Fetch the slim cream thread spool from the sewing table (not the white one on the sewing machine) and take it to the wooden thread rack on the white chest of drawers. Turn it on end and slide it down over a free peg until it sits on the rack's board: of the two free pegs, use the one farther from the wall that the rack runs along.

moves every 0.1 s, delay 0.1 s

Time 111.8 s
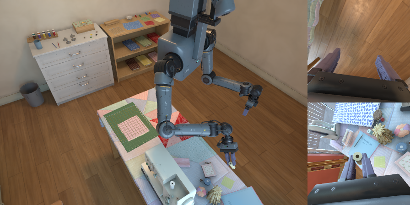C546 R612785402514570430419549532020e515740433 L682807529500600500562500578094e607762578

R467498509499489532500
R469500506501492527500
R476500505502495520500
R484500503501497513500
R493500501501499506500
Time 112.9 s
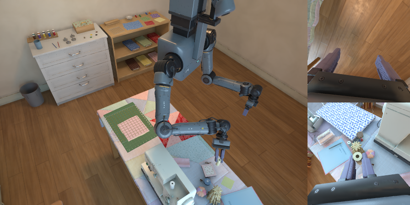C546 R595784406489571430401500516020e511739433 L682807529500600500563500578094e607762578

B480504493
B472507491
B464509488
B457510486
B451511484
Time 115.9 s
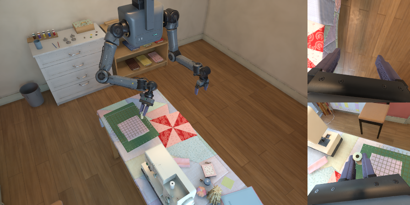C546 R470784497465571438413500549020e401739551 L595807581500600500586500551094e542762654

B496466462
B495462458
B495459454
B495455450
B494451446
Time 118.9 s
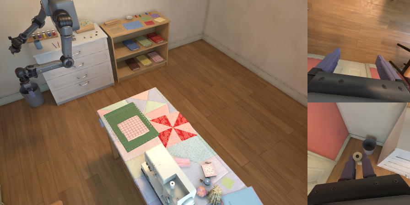C546 R149784708439571535549500587020e203739772 L233807583500600500551500414094e309762633

B493449443
B494452446
B494455450
B495458454
B496462458
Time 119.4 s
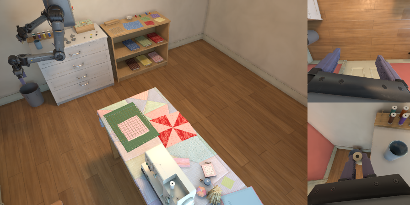C546 R144784770448571548568500573020e213739825 L197807630500600500530500405094e280762664

B497467463
B497471468
B497475473
B498480477
B499484482
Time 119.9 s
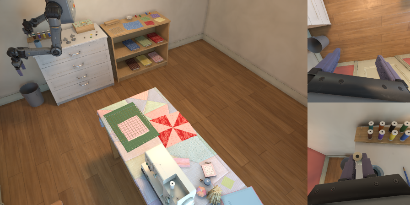C546 R146784801454571554576500565020e220739845 L184807655500600500519500402094e271762679

B499488487
B499493492
hold
hold
hold
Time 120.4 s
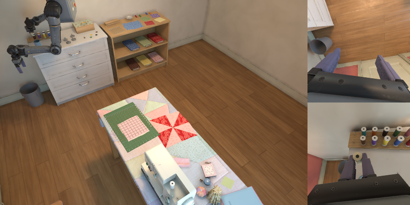C546 R148784810456571555578500563020e224739854 L180807663500600500516500401094e267762685

hold
hold
hold
R496502504
R490505509
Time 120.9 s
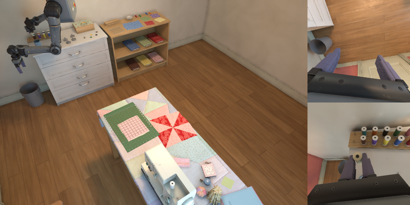C546 R148784810456571555578500563020e224739854 L180807663500600500516500401094e267762685

R483510515
R477513520
R473514523
R472515525
R472516525
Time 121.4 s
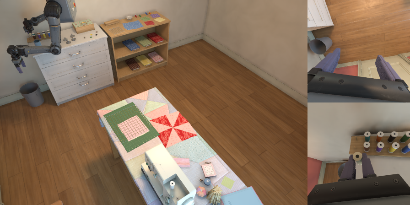C546 R136791820456571555578500562020e224740853 L180807663500600500516500401094e267762685

R472516525
R473514523
R476513521
R480512517
R485510513
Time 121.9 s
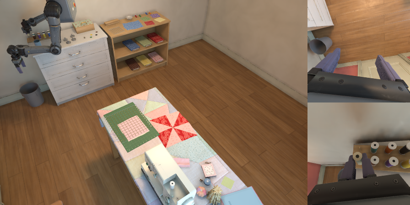C546 R122799833456571555578500562020e221740850 L180807663500600500516500401094e267762685

R491507508
R495504505
hold
R499500500
hold
hold
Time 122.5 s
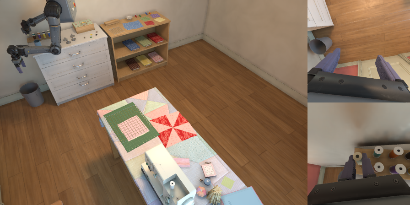C546 R118802836456571555578500563020e219739848 L180807663500600500516500401094e267762685

hold
R500501499
R501503497
R502504495
R502504495
R501503497
R500504497
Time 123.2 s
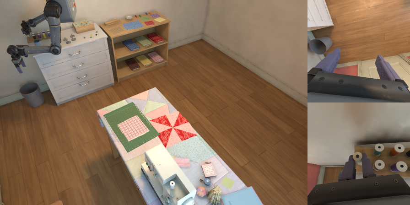C546 R119803834456571555578500563020e219740847 L180807663500600500516500401094e267762685

R500505497
R501505498
R501505500
R500506500
R500506500
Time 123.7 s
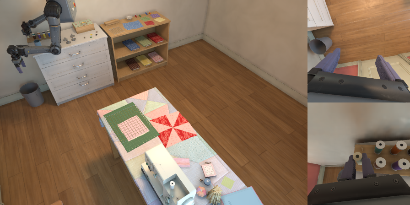C546 R119806834456571555578500563020e219740846 L180807663500600500516500401094e267762685

R500505500
R500505500
R500506500
R500506500
R500505500
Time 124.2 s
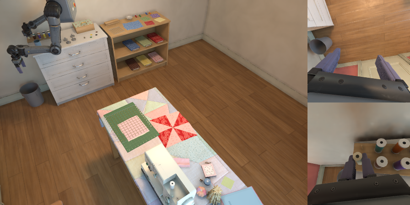C546 R119809834456571555578500563020e218740845 L180807663500600500516500401094e267762685

R500505500
R500505500
R500505499
R500505499
R500506500
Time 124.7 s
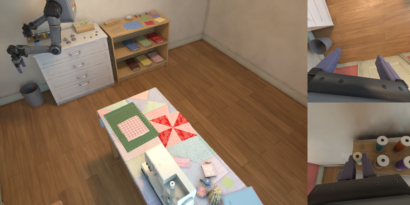C546 R119812833456571555578500563020e218741843 L180807663500600500516500401094e267762685

R500506501
R500505500
R500505500
R500505500
R500504500
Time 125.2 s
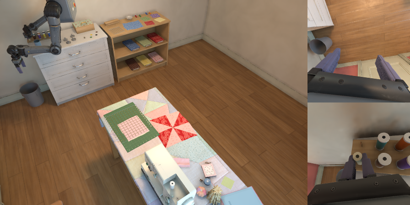C546 R119816834456571555578500563020e217741842 L180807663500600500516500401094e267762685

hold
R500500500
hold
hold
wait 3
R500500500500500500517
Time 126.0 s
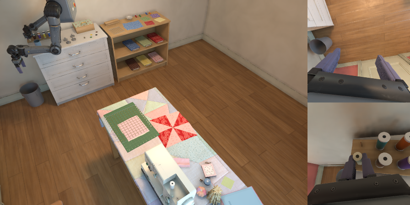C546 R119816833456571555578500563020e217741842 L180807663500600500516500401094e267762685

hold
hold
hold
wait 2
R500500499
R501498498
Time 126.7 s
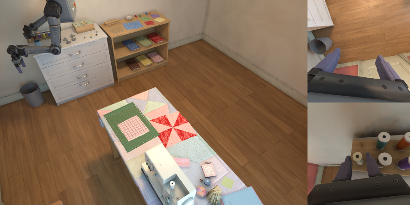C546 R119816833456571555578500563037e217741842 L180807663500600500516500401094e267762685

R503494497
R506487494
R509481490500500500522
R513475485
R516471480
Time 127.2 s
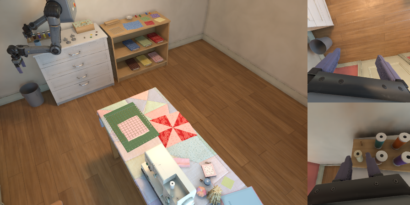C546 R121810830455571555578500563037e219741845 L180807663500600500516500401094e267762685

R518469477
R519470476
R516476481
R511483487
R506491493
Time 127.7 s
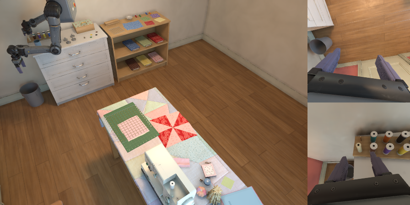C546 R131794819455571555578500563059e221740849 L180807663500600500516500401094e267762685

R502497497
hold
hold
hold
hold
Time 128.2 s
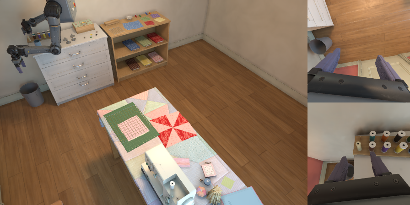C546 R132792817456571555578500563059e221740849 L180807663500600500516500401094e267762685

hold
hold
hold
hold
hold
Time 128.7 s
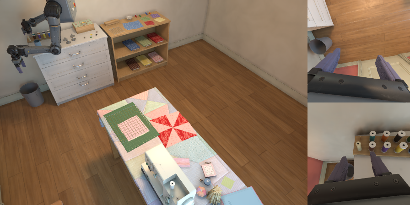C546 R132792817456571555578500563059e221740849 L180807663500600500516500401094e267762685

done
